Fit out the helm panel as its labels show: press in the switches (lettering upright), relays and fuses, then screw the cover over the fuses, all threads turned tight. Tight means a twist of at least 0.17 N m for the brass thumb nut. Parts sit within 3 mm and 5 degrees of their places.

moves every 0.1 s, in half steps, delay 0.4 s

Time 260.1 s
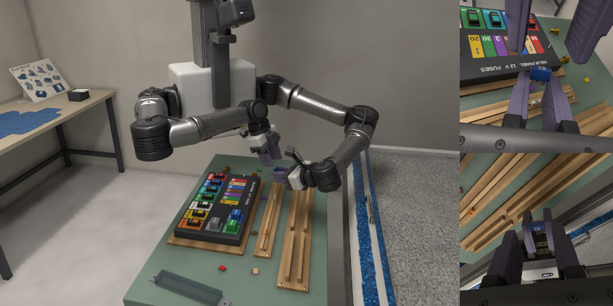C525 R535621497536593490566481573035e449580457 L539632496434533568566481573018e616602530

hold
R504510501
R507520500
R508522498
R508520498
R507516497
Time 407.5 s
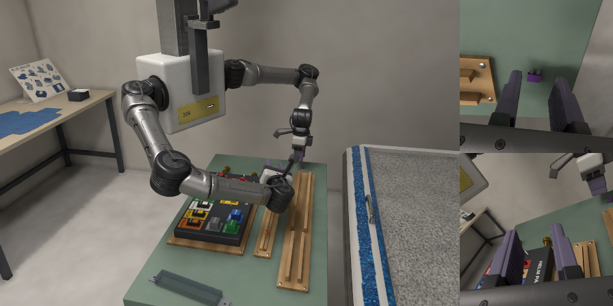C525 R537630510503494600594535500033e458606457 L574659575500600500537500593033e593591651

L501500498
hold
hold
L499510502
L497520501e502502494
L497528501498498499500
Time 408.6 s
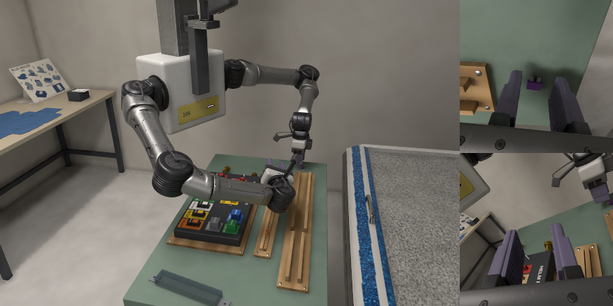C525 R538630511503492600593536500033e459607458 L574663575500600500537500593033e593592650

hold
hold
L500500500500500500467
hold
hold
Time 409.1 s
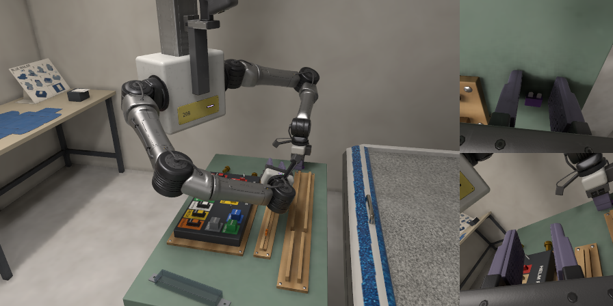C525 R538630511503492600593536500033e459607458 L574670575500600500536500593033e593595649

hold
hold
hold
hold
hold
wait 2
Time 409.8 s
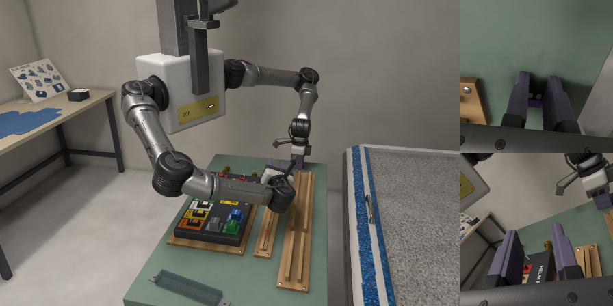C525 R538630511503492600593536500033e459608458 L574670575500600500536500593018e593595649

R501498527500500500503 L500488500
R502496554 L500472500500502500500
R504494565e511500505 L495452497502510504500
R503496560e509498504 L486438488502522508500
R502496540 L467426463501540513500
R500498522 L446420444500554517500
R500498507 L434424429499560519500e523482416
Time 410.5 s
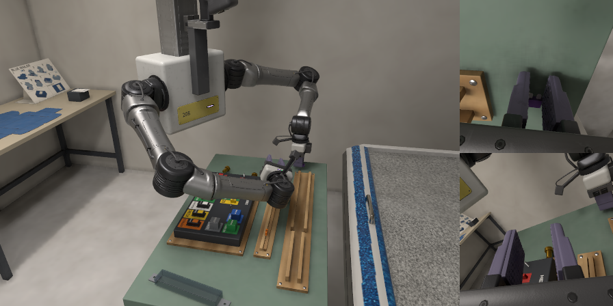C525 R538630518503492600593536500033e460608459 L573665575500600500538500593018e593594650

R501500503 L430432426498560521500e521482405
L426438423495562521500e515486399
L426442423492562523500
L428448425489560524500
L432456432487558523500
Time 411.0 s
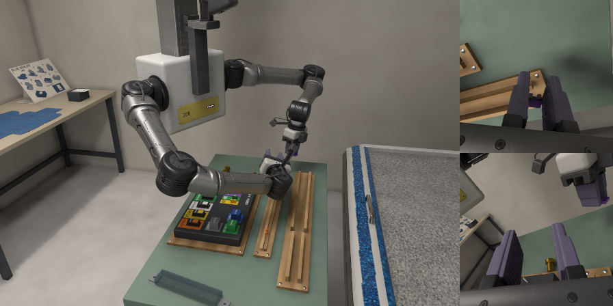C525 R538629526503492600593536500036e462608460 L561645561486599503574508567018e597589638

L450468449489548519500
L468480469491534513500
L484490484493520510500
L493496496497510505500
L498500499499504502500
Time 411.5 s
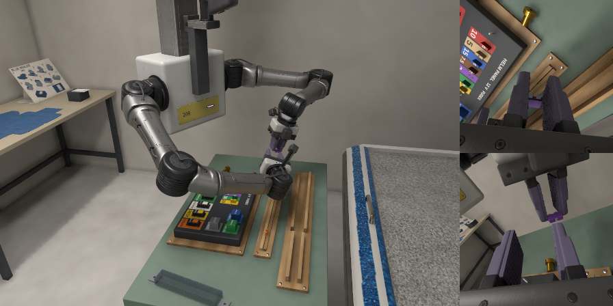C525 R539629527503492600593536500036e462608460 L542631542469595507594530515018e598587611

L500500500499502502500
L501500498
hold
hold
hold
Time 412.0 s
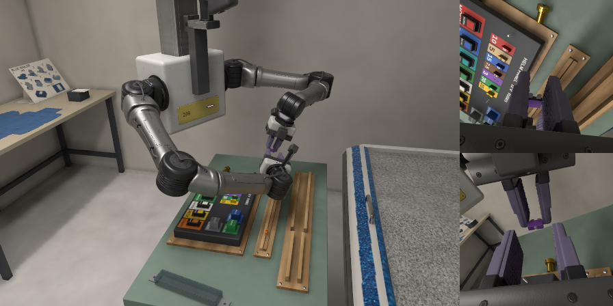C525 R539629527503492600593536500036e462608460 L538629539464593508593536500018e597588605

R500498510
R501496520
R502496526498500499500
R502498526
R501498520
R499500512
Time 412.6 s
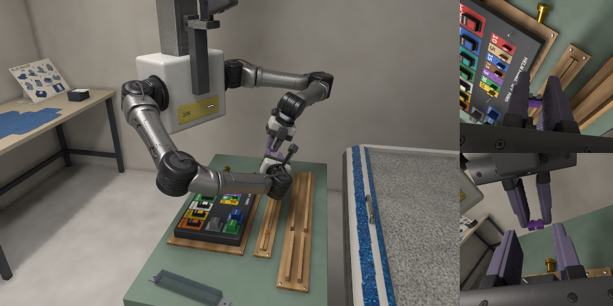C525 R539629527503492600593536500036e462608460 L539628538464593508593537500018e597588605

R499500504
hold
R502498501500500500464
hold
R500500500
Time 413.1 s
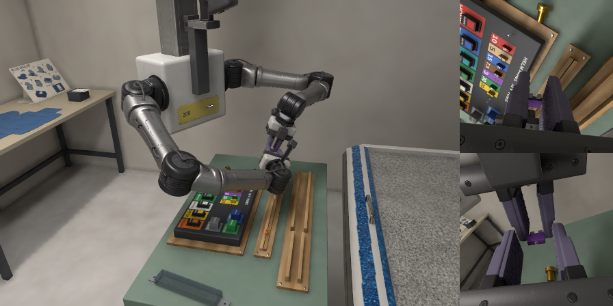C525 R539628533503493600593536500036e463609461 L539629538464593508593536500018e597588605

hold
hold
hold
hold
hold
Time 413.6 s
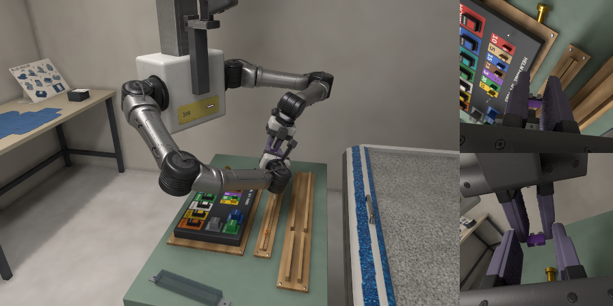C525 R539628533503493600593536500033e464609461 L539628538464593508593536500018e597588605

hold
hold
L500500500500500500515
hold
hold
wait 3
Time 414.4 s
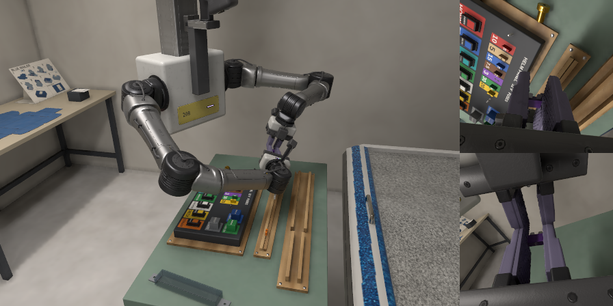C525 R539628533503493600593536500018e464609461 L539629538464593508593536500018e597588605

R500500493 L502494501
R499502480 L506484499
R496504471493496503500 L516472498502496497500
R491506467479488505500 L526460501503490492500e504462508
R482510466464480510500 L545462511505476486500
R470514465452474511500e519414486 L569478527507460478500
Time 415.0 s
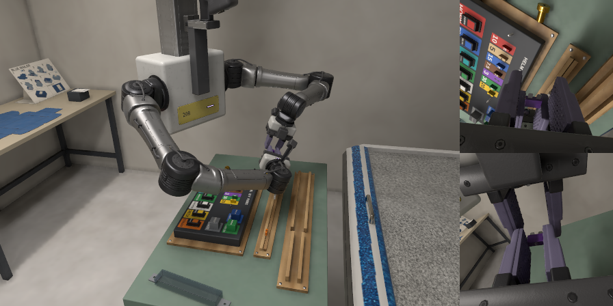C525 R539628533503493600593536500018e463609461 L539628538464593508593536500033e597588605

R459518468443472510500 L584496540508452474500
R453520470438474509500 L590510546506448473500
R449522475437480508500 L586520548504448473500
R449522475435484504500 L580522547502448472500
R449522475435486500500e504400505 L566520538500454476500
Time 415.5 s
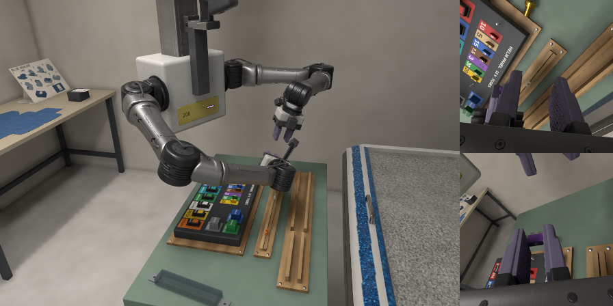C525 R535631524489517598591542503018e465596458 L549620541472596506595526519033e599579611

R448522477436488495500e502396511 L544514525498464482500
R450524478436492488500e500398517 L521508512498478489500
R450528478437496482500e502400526
R451534479438498477500e502426523
R457538481441498472500e503456517 L500498500500500500500
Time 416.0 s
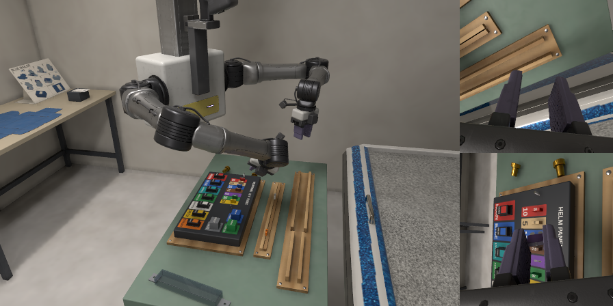C525 R521637516472568568589545492018e466570456 L571624553495600501578503562033e598578631

R468540486453500470500e512474515
R481540492466500475500e514500507
R493536496481500482500e509524497
R499526497e501532488
R501514498e496528488
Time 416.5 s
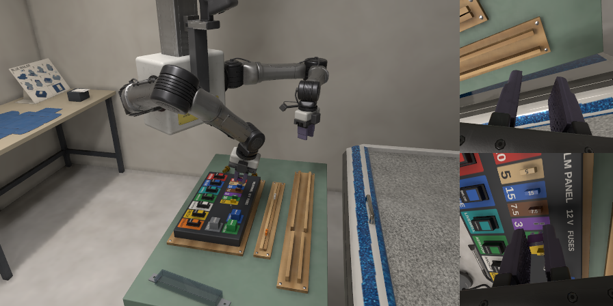C525 R507646510486598516595518476018e467548461 L574625555500600500572500570033e598578633

R503508499498500499500e493524488
R500504500e492518490
L500500500
hold
hold
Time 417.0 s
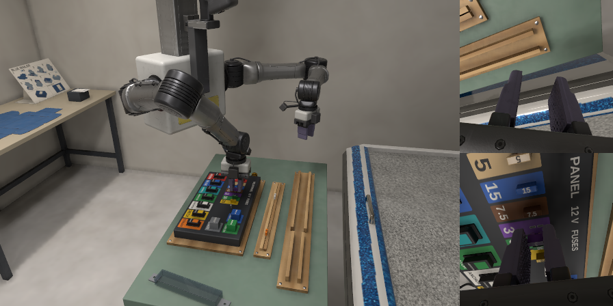C525 R505654509499600500597501474018e468553461 L574625555500600500572500570033e598578633

R502504501e498510496
R500508500e494520491
R500508500e492524490
R500508500e492524490
R500508500e494522494
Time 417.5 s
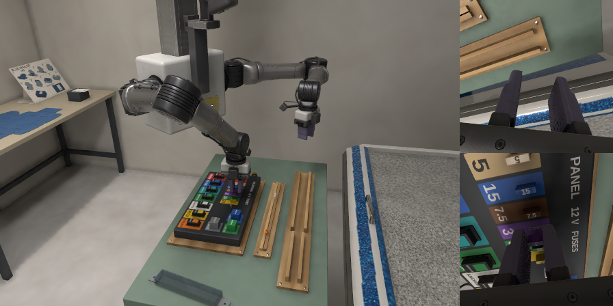C525 R505654509500600499597500474018e467555460 L574625555500600500572500570033e598578633

R500508500e493526493
R499510502e491524489
R497512501e494526494
R497514501e496520495
hold
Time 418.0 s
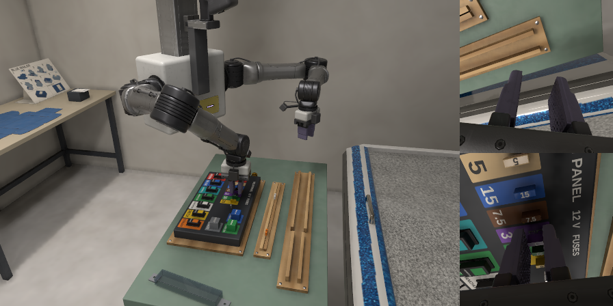C525 R505656509500600499597500474018e466561457 L574625555500600500572500570033e598578633

hold
R499508502
R499502502500500500510
R500502500500500500508
hold
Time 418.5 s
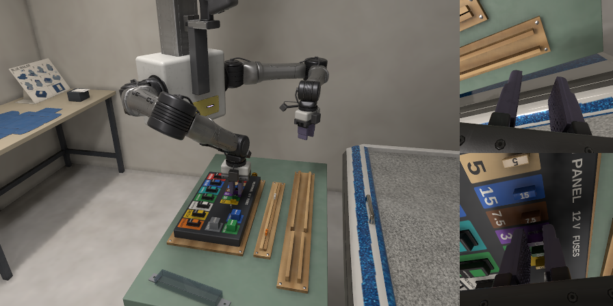C525 R505656509500600499597500474018e464564456 L574625555500600500572500570033e598578633

hold
R500500500
hold
R500498500
R500492500
R500484500
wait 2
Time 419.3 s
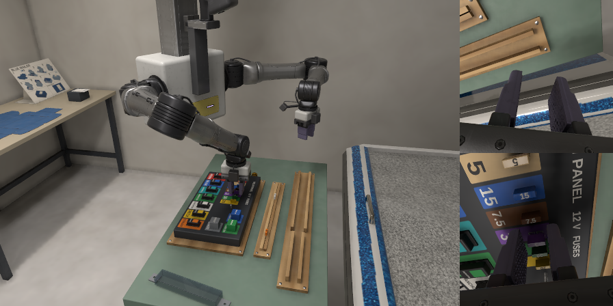C525 R505656509500600499597500474026e464564456 L574625555500600500572500570033e598578633

R499502502502500501474
hold
R500500500
hold
hold
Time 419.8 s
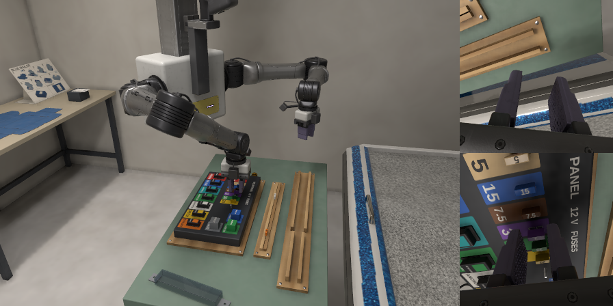C525 R505654509500600499597500474026e463563455 L574625555500600500572500570033e598578633

hold
hold
hold
hold
R500504500
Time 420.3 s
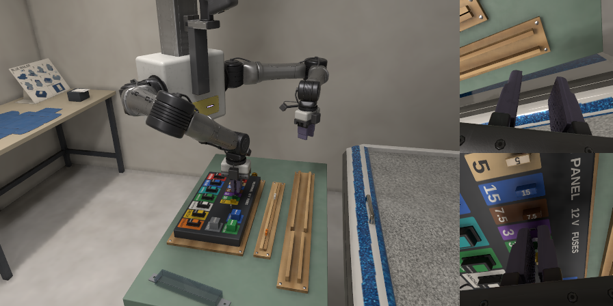C525 R505654509500600500597500474003e463563455 L574625555500600500572500570033e598578633

R500508500
R500512500
R497516501
R497524501
R494532501
R494538501
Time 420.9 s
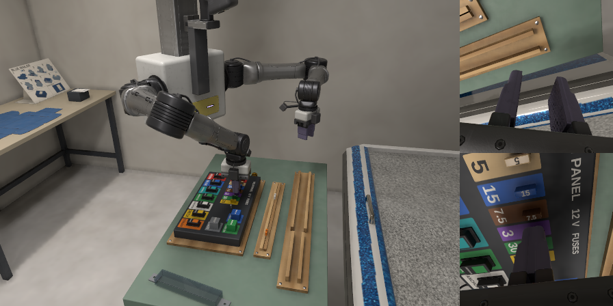C525 R505655509500600500597500474000e463564455 L574625555500600500572500570033e598578633

R496540502
R494532501
R496530499
R497520498
R499510497
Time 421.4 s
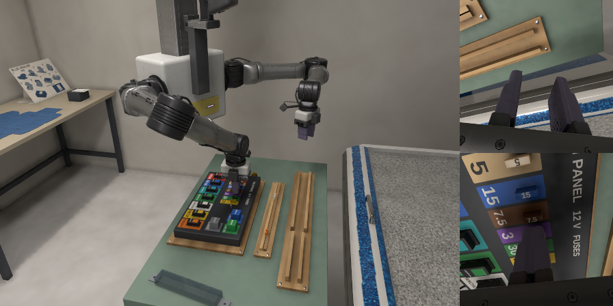C525 R505656509500600500597500474000e463565455 L574625555500600500572500570033e598578633

R499506497
hold
hold
hold
R499502497
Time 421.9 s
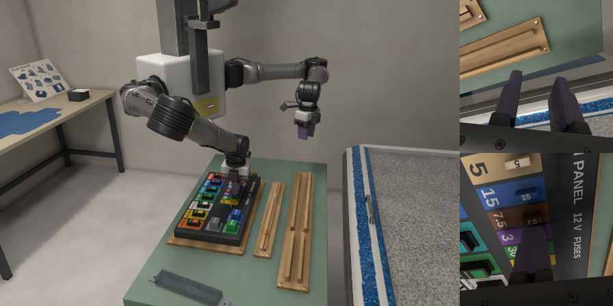C525 R505656510500600500597500474000e463565455 L574625555500600500572500570033e598578633

R501498498498500499526
hold
R500498500500500500500
hold
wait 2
R500502500
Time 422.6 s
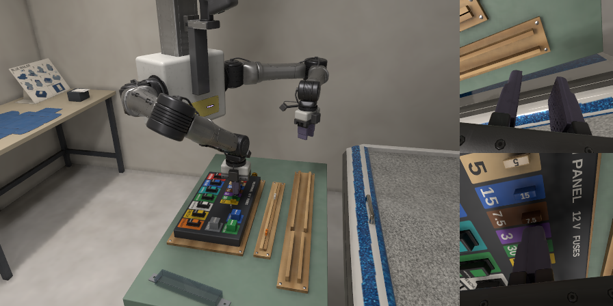C525 R505656509500600500597500474002e463565455 L574625555500600500572500570033e598578633

R500508500
R500512500
R500508500
hold
hold
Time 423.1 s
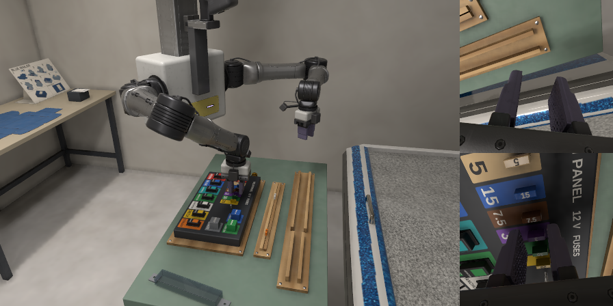C525 R505656509500600500597500474026e463565455 L574625555500600500572500570033e598578633

R500500500500500500474
hold
hold
hold
hold
hold
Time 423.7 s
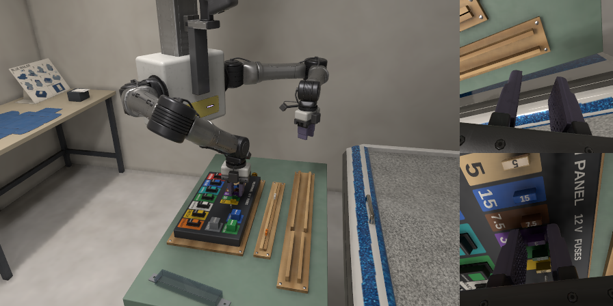C525 R505658509500600500597500474026e463566455 L574625555500600500572500570033e598578633

hold
R500498500
R500496500
Re502490501
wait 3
R500496500500500500512
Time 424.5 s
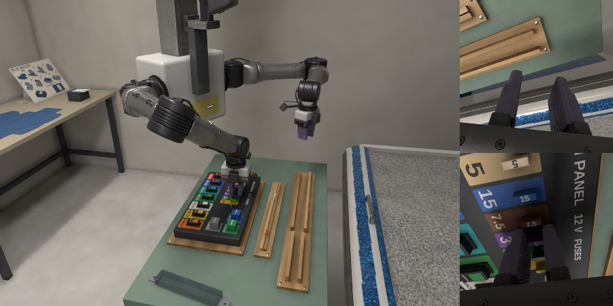C525 R505658509500600500597500474018e463566455 L574625555500600500572500570033e598578633

hold
hold
hold
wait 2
R500494500
R500480500
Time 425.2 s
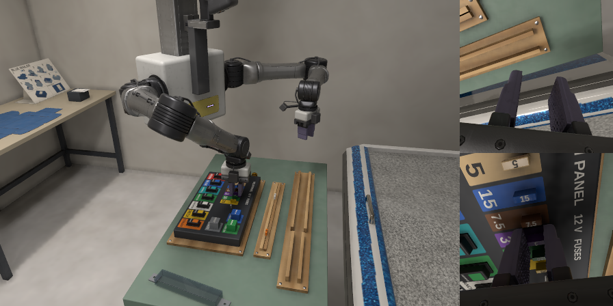C525 R505657509500600500597500474024e464565456 L574625555500600500572500570033e598578633

R500464490500508500500
R497452476500522500500
R493450447500538500522
R489458406500552500500e415468476
R484470378500558500500
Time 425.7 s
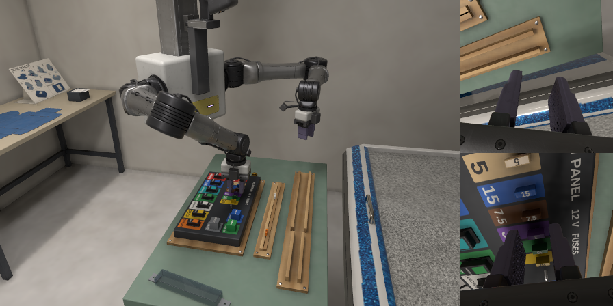C525 R505654509500600500596500473030e463564455 L574625555500600500572500570033e598578633

R484480371500558500500e396514471
R484488371500556500500e403528475
R482496370499554502500e425520486
R483498368499552502500e442512492
R485502369498550499500e459508496
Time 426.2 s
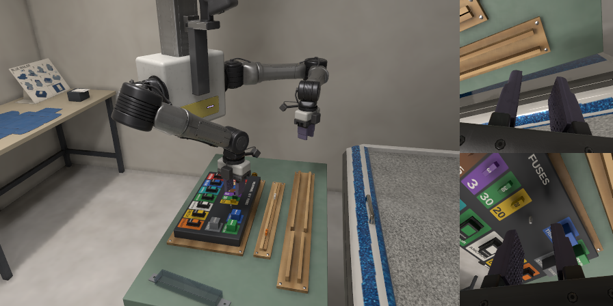C525 R502643486500600500576500435037e444556450 L574625555500600500572500570033e598578633

R483506368498552499500
R485508369498552499500
R485512369499552502500
R486516370499552502500
R485524372498556499500
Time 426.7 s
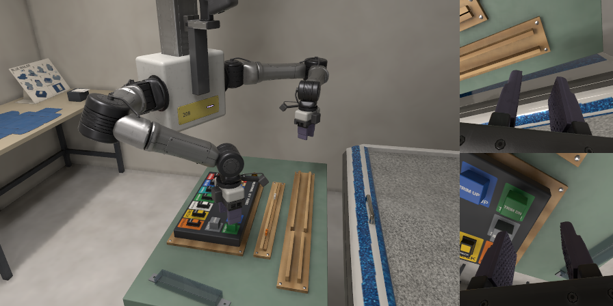C525 R498642450500600500534500406052e425561446 L574625555500600500572500570033e598578633

R486534375498560499500
R490540397497554501500
R496544435497542501500
R500542468498526499500
R502532489498512499500
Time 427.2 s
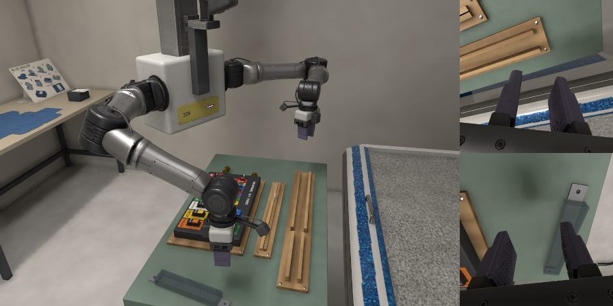C525 R493647414500600500482500402052e424568445 L574625555500600500572500570033e598578633

R501518498
R502508501
hold
hold
R500500500
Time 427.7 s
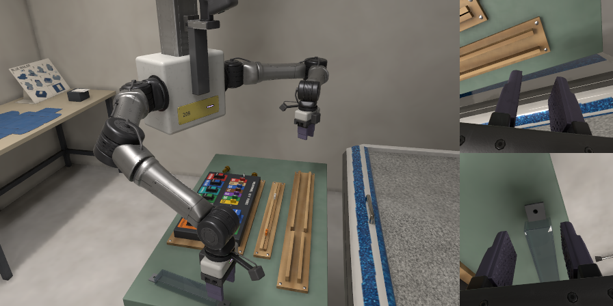C525 R492656401500600500455500411052e431577445 L574625555500600500572500570033e598578633

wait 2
R489506505e493494500 Le500502500
R479514510
R471524514
R470534516
R482534509e481526499
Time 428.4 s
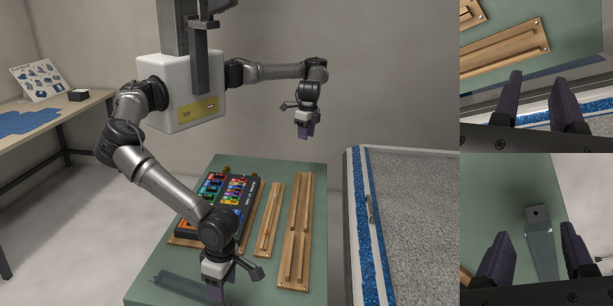C525 R492657401500600499456499410052e431578445 L574625555500600500572500570033e598578633

R494530501e496532499
R500524500 Le502490501
R500516500
hold
hold
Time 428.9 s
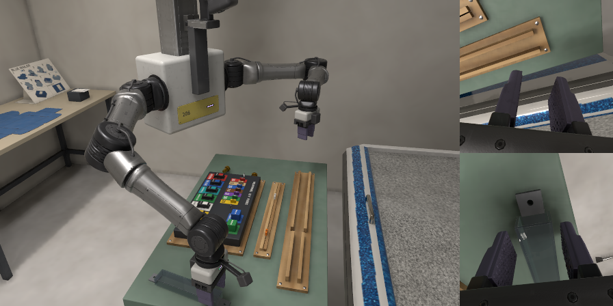C525 R486665404500600499456499410052e426580445 L574625555500600500572500570033e598579633

R502500501500500500496
R502500501
hold
hold
hold
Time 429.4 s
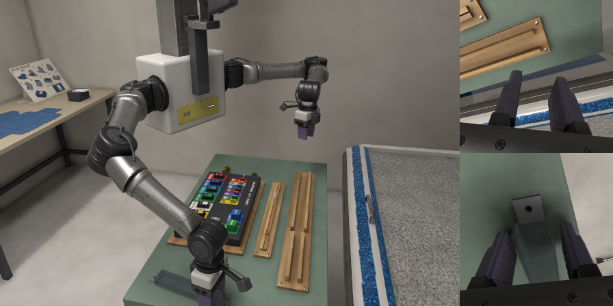C525 R486668404500600499456499410052e426583445 L574625555500600500572500570033e598577633

R500500500500500500496
hold
R500500500500500500496
hold
R500500500500500500496
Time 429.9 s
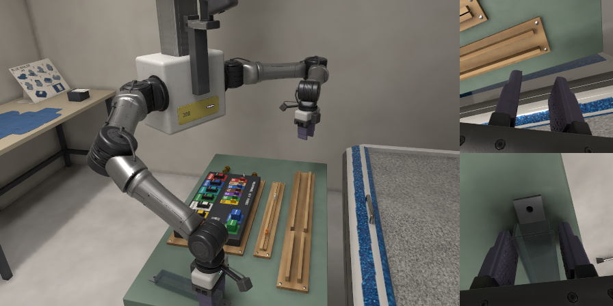C525 R486668404500600499456499410044e426583445 L574625555500600500572500570033e598577633

hold
R500500500500500500496
hold
hold
hold
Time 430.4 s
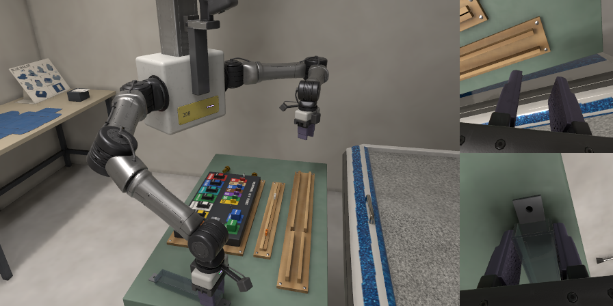C525 R486668404500600499456499410037e426583445 L574625555500600500572500570033e598577633

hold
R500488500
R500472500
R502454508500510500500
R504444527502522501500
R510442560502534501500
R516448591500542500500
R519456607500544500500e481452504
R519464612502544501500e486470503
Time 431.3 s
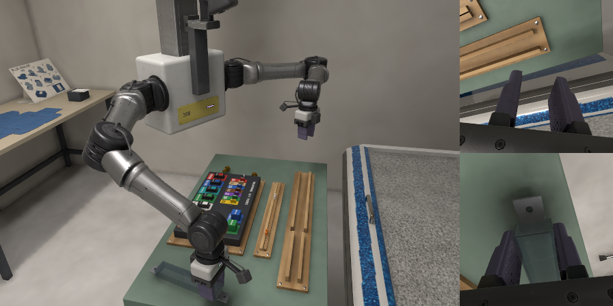C525 R486660406500600499451499413037e424579445 L574625555500600500572500570033e598577633

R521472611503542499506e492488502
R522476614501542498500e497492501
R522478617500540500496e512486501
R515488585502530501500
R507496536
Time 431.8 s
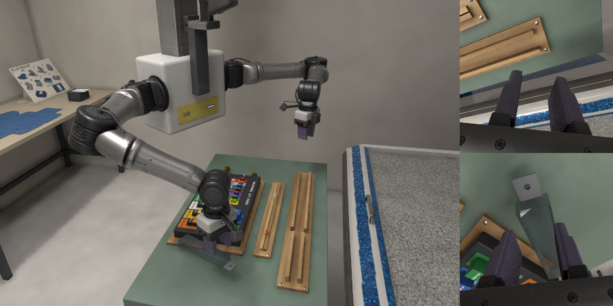C525 R490648432500600499421499439037e417568445 L574625555500600500572500570033e598577633

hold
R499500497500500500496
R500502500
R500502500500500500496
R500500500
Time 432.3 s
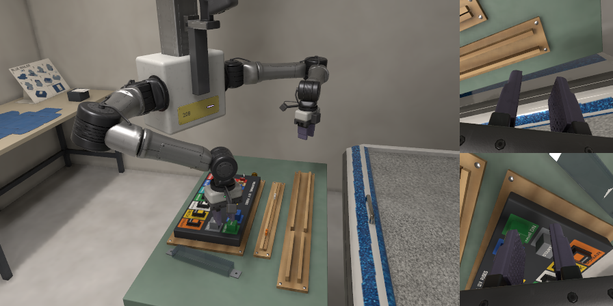C525 R494644452500600499408500460030e419566445 L574625555500600500572500570033e598577633

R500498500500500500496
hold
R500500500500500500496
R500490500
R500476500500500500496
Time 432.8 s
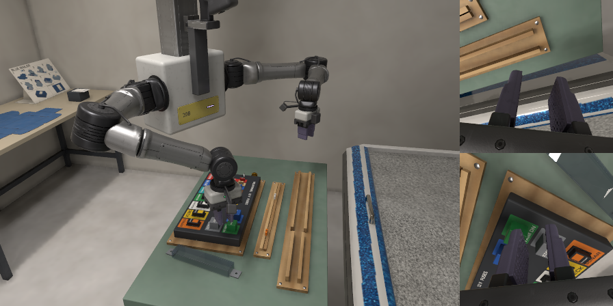C525 R494644452500600499408499460019e419566445 L574625555500600500572500570033e598577633

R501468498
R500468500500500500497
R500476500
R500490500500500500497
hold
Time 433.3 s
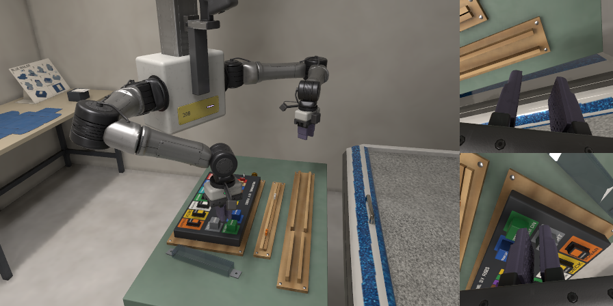C525 R494640452500600499408500460010e419565445 L574625555500600500572500570033e598577633

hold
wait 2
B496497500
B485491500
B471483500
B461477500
